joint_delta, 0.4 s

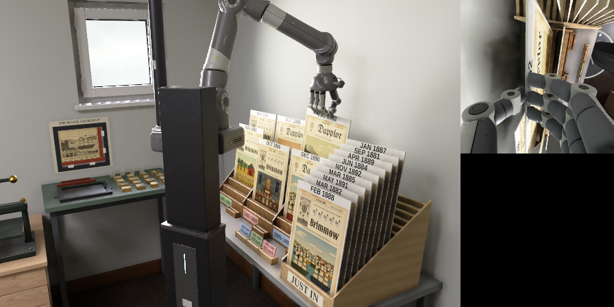R joints -2 15 -63 114 6 68 119, 355 -359 585, 13 1 -99, -85 52 -10, 0, tips 0 -26 176, 30 -6 166, 0 -6 167, -30 -6 167. Torso joints 991. Base. Camera -1248 -909 820, 82 52 -23, 53 -85 -3

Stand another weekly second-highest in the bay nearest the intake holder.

R518499504522538457481500t500527489i500487490m500487490r500487490
